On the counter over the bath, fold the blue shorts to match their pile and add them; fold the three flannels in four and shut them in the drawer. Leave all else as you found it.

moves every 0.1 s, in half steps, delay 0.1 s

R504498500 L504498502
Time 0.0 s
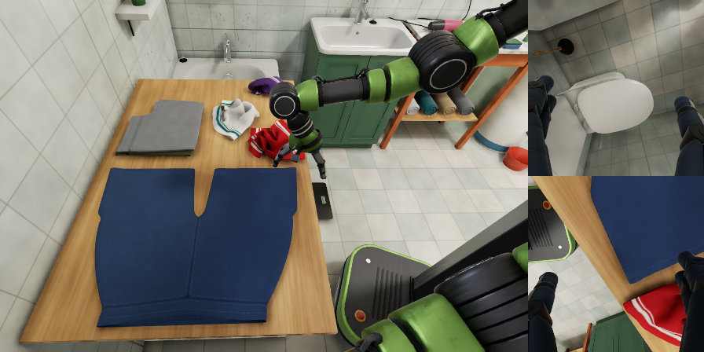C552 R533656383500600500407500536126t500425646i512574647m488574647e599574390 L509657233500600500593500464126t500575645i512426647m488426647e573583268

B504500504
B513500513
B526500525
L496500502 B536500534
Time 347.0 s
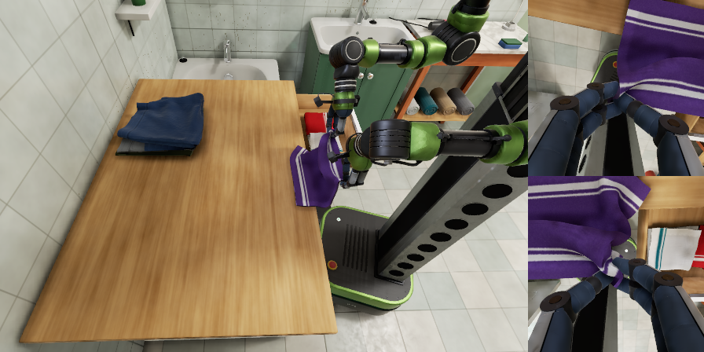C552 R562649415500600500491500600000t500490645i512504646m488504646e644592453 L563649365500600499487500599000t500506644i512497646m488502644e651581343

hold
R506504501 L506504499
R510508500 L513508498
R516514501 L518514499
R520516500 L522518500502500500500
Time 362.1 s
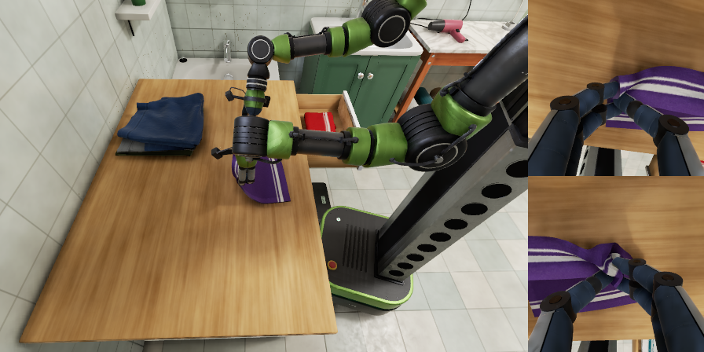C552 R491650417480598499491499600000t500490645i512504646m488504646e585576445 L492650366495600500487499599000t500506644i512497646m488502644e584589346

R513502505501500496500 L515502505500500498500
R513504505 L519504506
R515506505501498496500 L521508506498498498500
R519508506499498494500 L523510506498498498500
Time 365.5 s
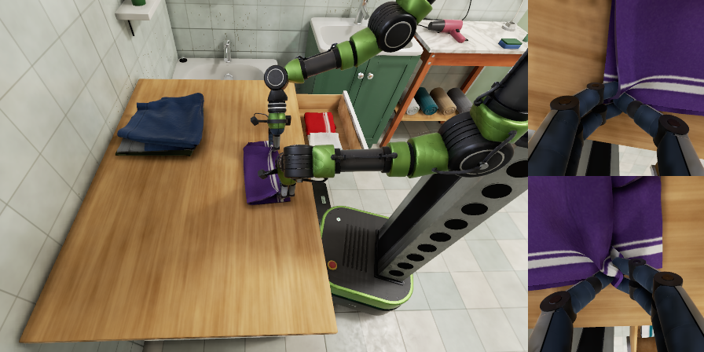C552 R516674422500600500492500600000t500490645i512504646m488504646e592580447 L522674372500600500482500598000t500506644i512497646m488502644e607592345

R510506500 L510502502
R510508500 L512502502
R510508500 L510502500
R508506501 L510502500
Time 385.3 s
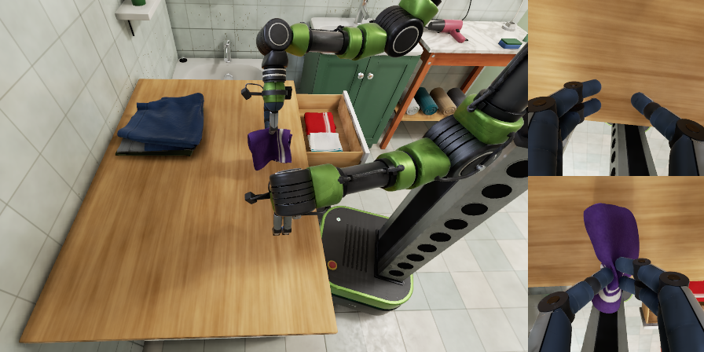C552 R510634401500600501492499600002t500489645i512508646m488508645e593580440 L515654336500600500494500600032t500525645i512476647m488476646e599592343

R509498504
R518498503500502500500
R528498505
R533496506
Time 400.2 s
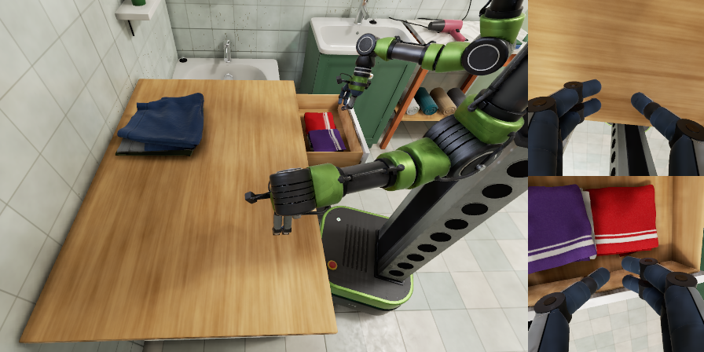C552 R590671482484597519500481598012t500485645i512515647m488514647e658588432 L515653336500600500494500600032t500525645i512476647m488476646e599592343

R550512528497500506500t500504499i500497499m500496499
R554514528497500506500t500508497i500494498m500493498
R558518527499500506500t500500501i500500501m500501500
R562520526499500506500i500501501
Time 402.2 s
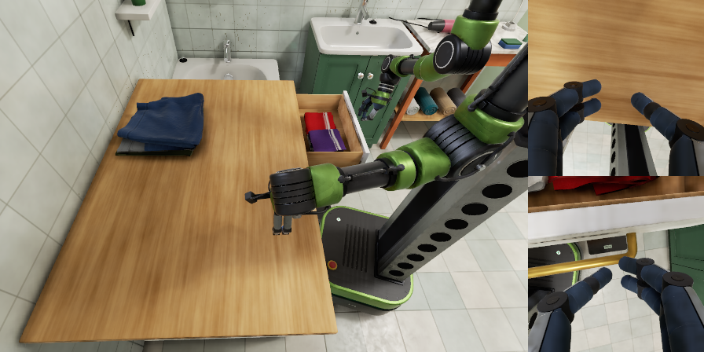C552 R620694494474595517502483599008t500487646i512512647m488512647e639590431 L515653336500600500494500600032t500525645i512476647m488476646e599592343

hold
R498500500
R496500499
R496500499
R494500499
R492500499500500502500
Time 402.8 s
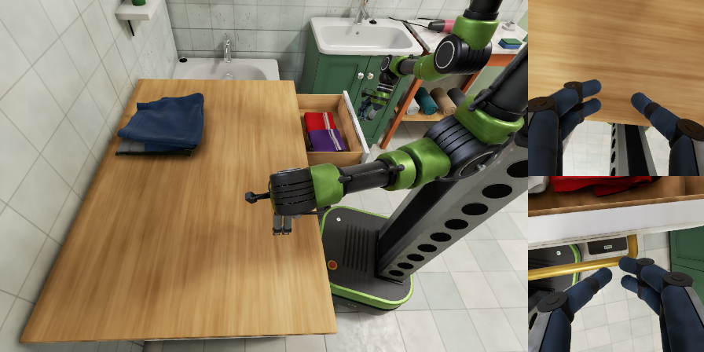C552 R619694494474595517502483599008t500487646i512512647m488512647e639590431 L515653336500600500494500600032t500525645i512476647m488476646e599592343

R490500498
R490500500
R488500500
R486498499500500502500
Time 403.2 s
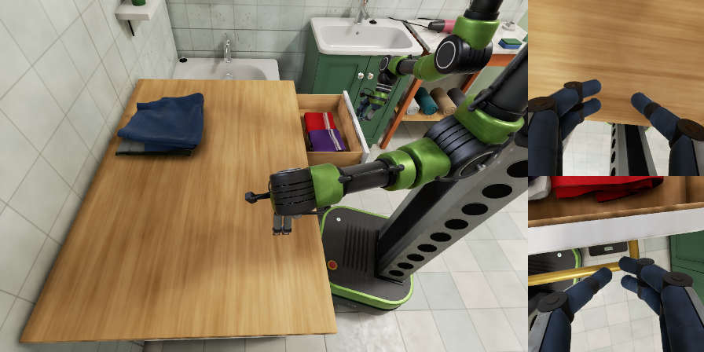C552 R617694493474595517502483599008t500487646i512512647m488512647e640590431 L515653336500600500494500600032t500525645i512476647m488476646e599592343

R482498499
R480498498
R478500500500500502500
R476500500499500504500
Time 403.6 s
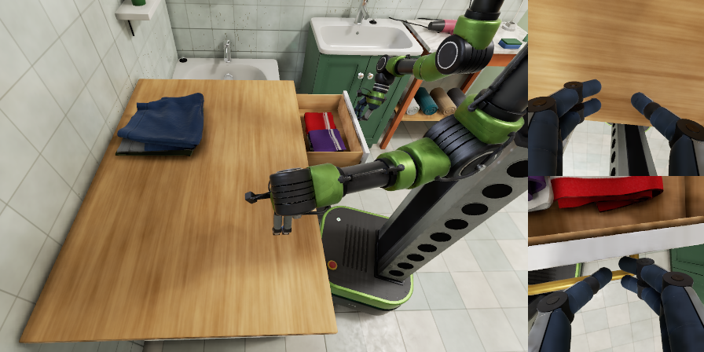C552 R613694493473595516502484599008t500487646i512512647m488512647e641590431 L515653336500600500494500600032t500525645i512476647m488476646e599592343

R472500499
R465500500501500504500
R462500499501500504500
R457500500501500506500
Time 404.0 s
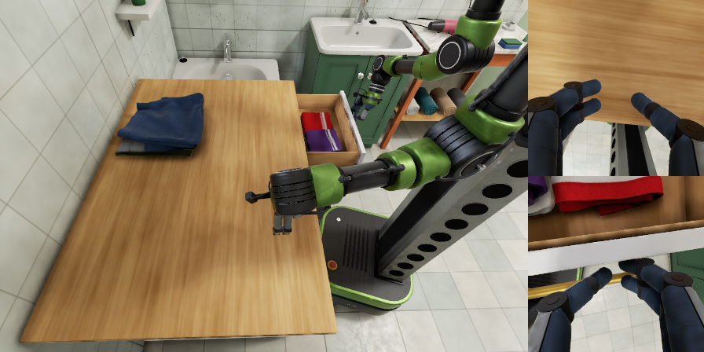C552 R608694493472594517503483599008t500487646i512511646m488512647e642590432 L515653336500600500494500600032t500525645i512476647m488476646e599592343

R453498499i500501500
R451498499499500506500
R449498499499500506500
R449500499499500506500
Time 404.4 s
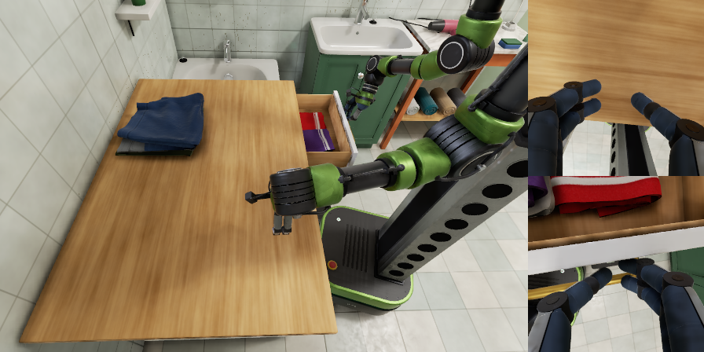C552 R600694493469594517503484599008t500487646i512511646m488512647e644590435 L515653336500600500494500600032t500525645i512476647m488476646e599592343

R447500498501500506500i500501501
R447498498501500506500
R447498498501500506500i500502501
R449498499499500506500
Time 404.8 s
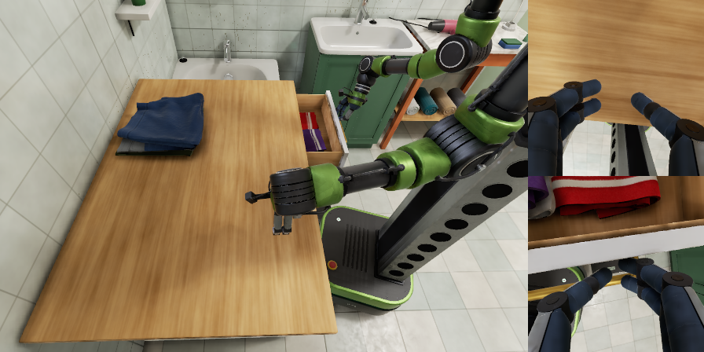C552 R591694493466593517504483599008t500487646i512511646m488512647e645591438 L515653336500600500494500600032t500525645i512476647m488476646e599592343

R451500499499500506500
R453500499499500506500
R453500499501500506500
R456498498501500506500
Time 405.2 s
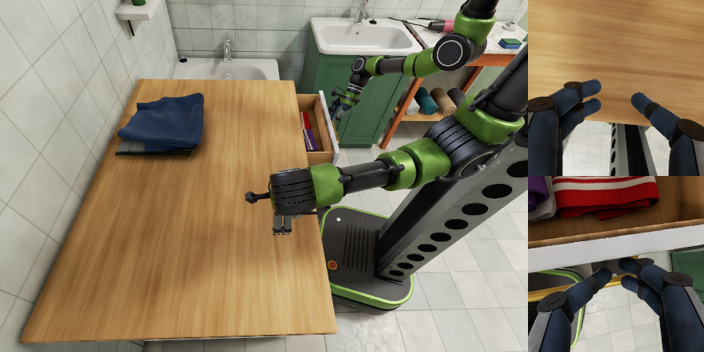C552 R583694493464592517505484599008t500487646i512511646m488512647e644591442 L515653336500600500494500600032t500525645i512476647m488476646e599592343

R456498498499500506500
R458498498499500506500
R460500499499498506500i500502501
R462500499
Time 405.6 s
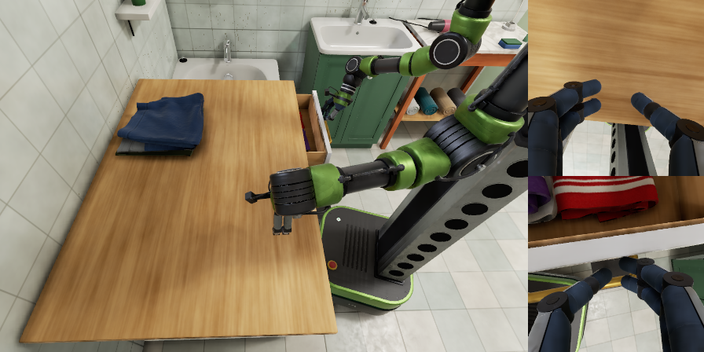C552 R575694492461591517505484599008t500487646i512512647m488512647e643592445 L515653336500600500494500600032t500525645i512476647m488476646e599592343

R462498499499500506500i500502501
R464498499
R464498499501500504500
R467500500501500504500
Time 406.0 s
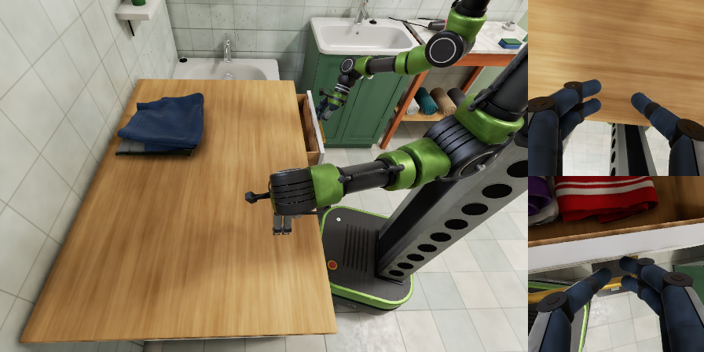C552 R568694492459590516505485599008t500487646i512512647m488512647e640592448 L515653336500600500494500600032t500525645i512476647m488476646e599592343

R470500498
R472500499499500504500
R474498499499500504500
R476498500
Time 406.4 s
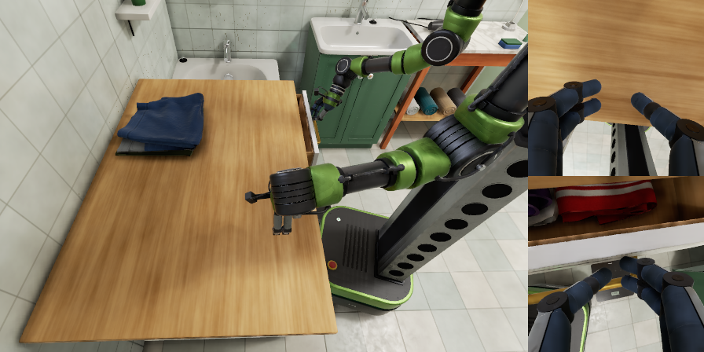C552 R563694492457589517506484599008t500487646i512512647m488512647e638592451 L515653336500600500494500600032t500525645i512476647m488476646e599592343

R478498500499500504500
R480500498
R484500499
R490500500i500501500
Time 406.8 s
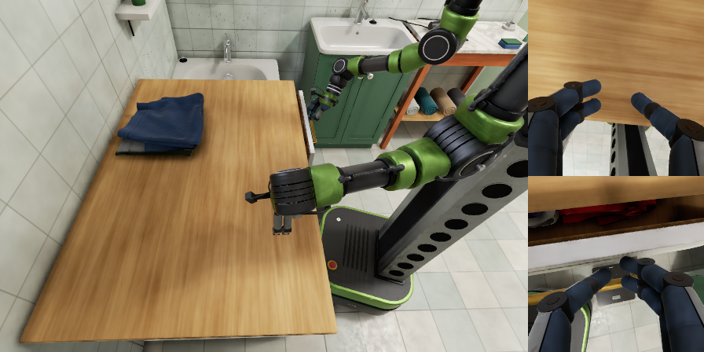C552 R559694492455588516506485599008t500487646i512513647m488512647e636592453 L515653336500600500494500600032t500525645i512476647m488476646e599592343

hold
hold
R500498500
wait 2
R498500500
R494500499
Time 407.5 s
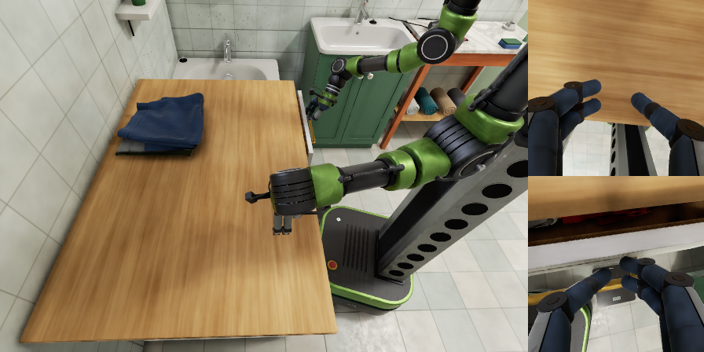C552 R558694492455588516506485599008t500487646i512512647m488512647e636592453 L515653336500600500494500600032t500525645i512476647m488476646e599592343

R492498499
R490498498
R490498500i500500501
R488500500i500499500
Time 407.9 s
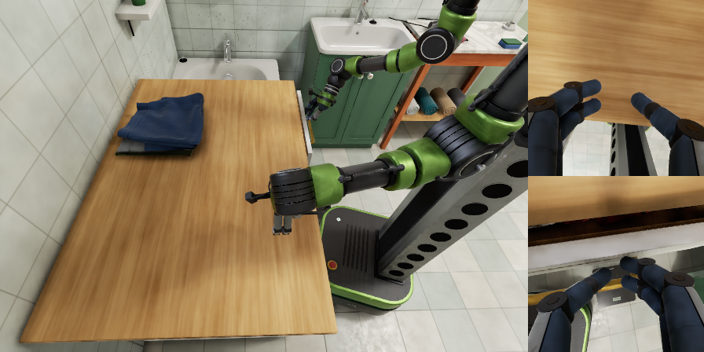C552 R557694492455588516506485599008t500487646i512513647m488512647e635592454 L515653336500600500494500600032t500525645i512476647m488476646e599592343

R488500500
R488500500
R488498500
R488498500
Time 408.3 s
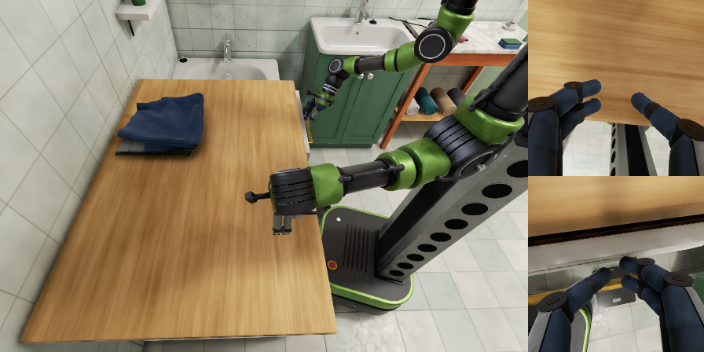C552 R555694492455588516506485599008t500487646i512512647m488512647e634592455 L515653336500600500494500600032t500525645i512476647m488476646e599592343

R488498500
R490500498
R490500498
R492500499
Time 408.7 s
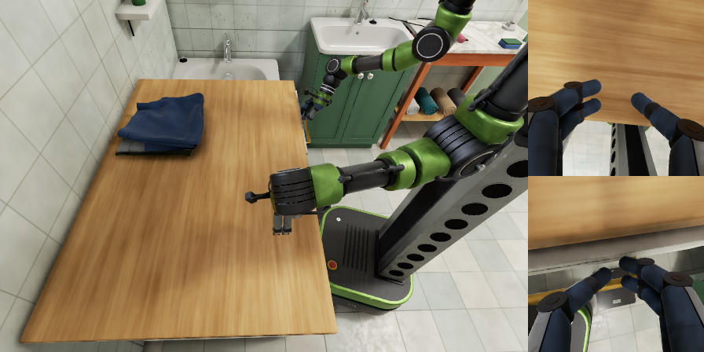C552 R552694492455588516506485599008t500487646i512512647m488512647e632592456 L515653336500600500494500600032t500525645i512476647m488476646e599592343

R490498500
R490498500
R490498500
R490500498
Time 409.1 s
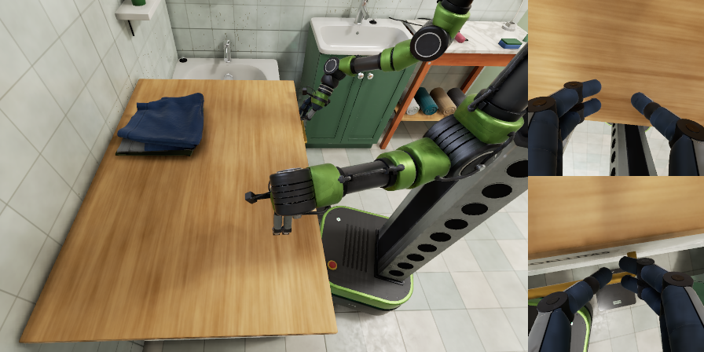C552 R550694492455588516506485599008t500487646i512512647m488512647e631592457 L515653336500600500494500600032t500525645i512476647m488476646e599592343

R490500498
R490498498
R490498500
R488498500
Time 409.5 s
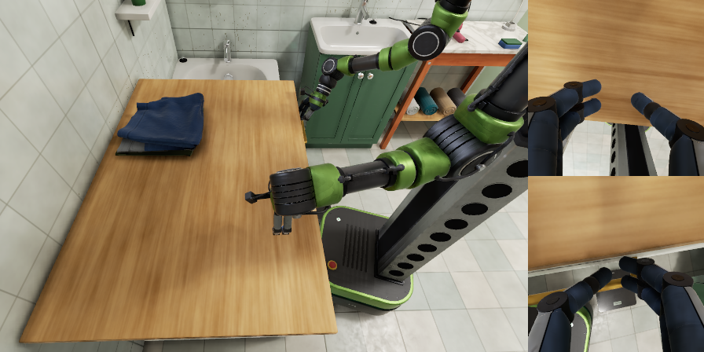C552 R549694492455588516506485599008t500487646i512512647m488512647e630591458 L515653336500600500494500600032t500525645i512476647m488476646e599592343

R502498500
hold
hold
hold
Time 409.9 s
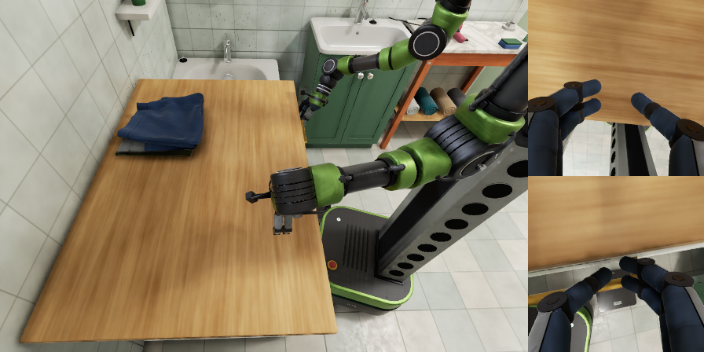C552 R549694492455588516506485599008t500487646i512512647m488512647e630591458 L515653336500600500494500600032t500525645i512476647m488476646e599592343

hold
hold
R508498501t500497500i500502500m500502500 L506498499t500503500i500497500m500497500
R514498501500498500500t500489500i500511500m500510500 L511496498t500511500i500489500m500488500
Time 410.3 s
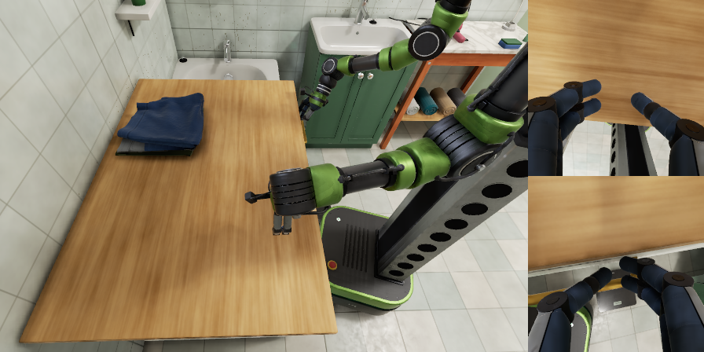C552 R549694492455588516506485599008t500487646i512512647m488512647e630591457 L515653336500600500494500600032t500525645i512476647m488476646e599592343

R524498500t500481500i500520500m500519500 L517494497t500519500i500481500m500480500
R533496500500498498500t500476500i500523500m500525500 L523492496t500524500i500476500m500475500
R543496500501500496500t500474500i500526500m500526500 L529492495500498502500t500520500i500479500m500479500
R547492501501500496500m500519500 L534492494
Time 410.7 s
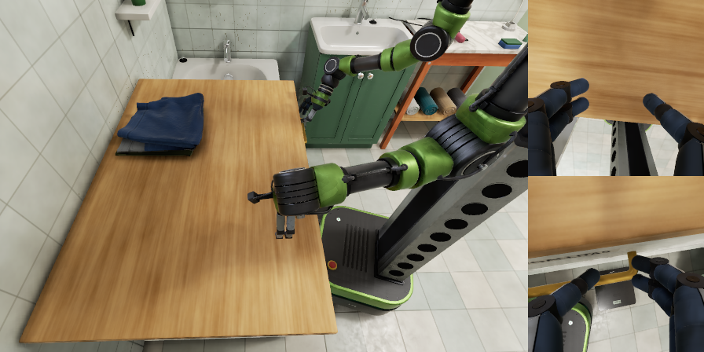C552 R552694492455588516505485599042t500470646i512529647m488529647e632592456 L517653336500600500494500600067t500543646i512459647m488459647e601592344

R551492499501500494500 L536490492500498502500
R553488500501500492500 L540488493
R557482499502500490500 L544488492500498502500
R558472497502500490500 L546486492
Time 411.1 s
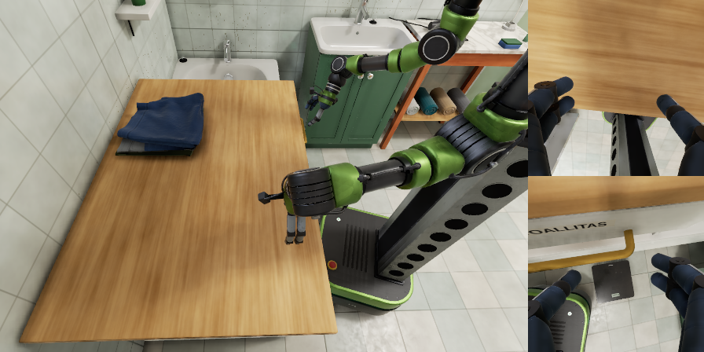C552 R560693492458589516504484599078t500452646i512546647m488547647e637592452 L523651335499600500493500600092t500555646i512446647m488446647e606592345

R560462493500500488500 L549486491502498502500
R559454491501500486500 L550486491502498502500
R555446490501500484500 L552486491
R547442488501500484500 L550486491500498502500
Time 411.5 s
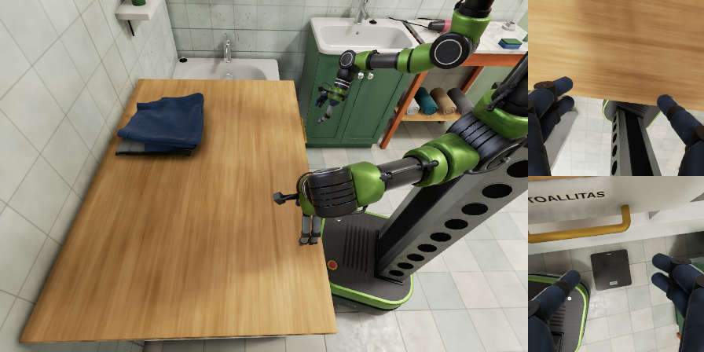C552 R570687491464592516503484599078t500452646i512547647m488547647e644592445 L531649333498600500492500600092t500555646i512446647m488446647e614592348

R537440489501500486500 L550486491500498502500
R529442487502500488500 L550488491500498502500
R523444488502500490500 L546488492
R519444487503500493500 L544488492500498502500
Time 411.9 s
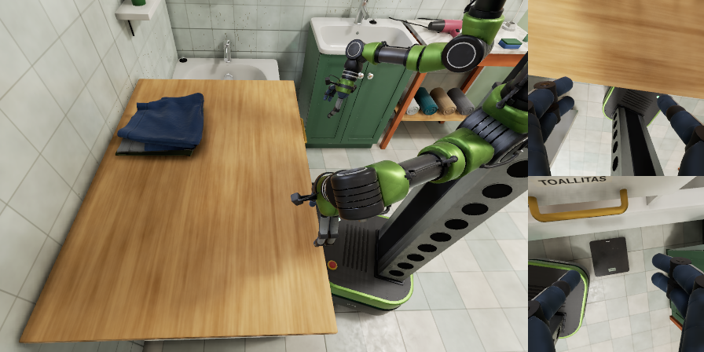C552 R577677489472595517502483599078t500452646i512547647m488547647e649591440 L539647332496600500491499600092t500555646i512446647m488446647e620591352

R516446489503502494500 L540488493
R512450490503502494500 L536490492
R510456490 L532490494500498500500
R506460491503500496500 L527492495
